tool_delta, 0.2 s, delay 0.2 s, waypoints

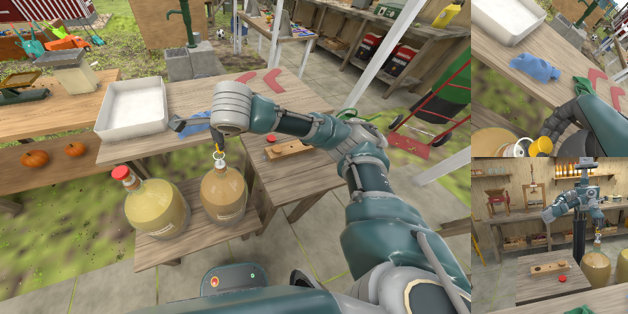R -50 364 333, 0 100 0, -27 0 96, 17, tips 14 30 124, 24 62 126, 7 61 125, -10 42 56, -22 42 51. Base. Camera 597, 0 79 61, 100 0 0

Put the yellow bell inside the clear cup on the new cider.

R508496503500500500486t501511498i499493498m500496499r500500500l501499500 B500501500
